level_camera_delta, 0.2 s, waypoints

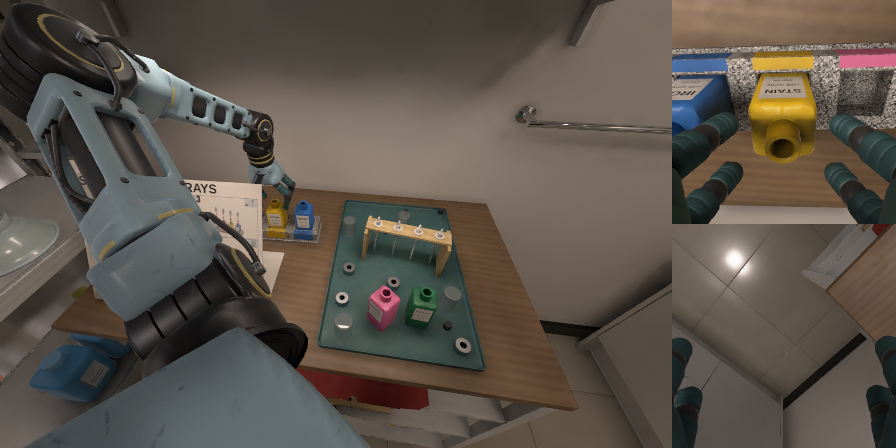R 505 253 40, 0 100 0, -58 0 82, 112, tips 19 -66 131, 19 66 131, -19 66 131, -19 -66 131. L -173 442 569, 3 99 13, -99 1 13, 56, tips 19 36 130, 19 -36 131, -19 -36 131, -19 36 131. Base. Head 55 43. Camera 562, 0 68 73, 100 0 0

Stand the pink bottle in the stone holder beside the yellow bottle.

R500500500500500500500i500500500m500500500r500500500 L500436499500500500501t500500500i500500500m500500500r500501500 B500500500
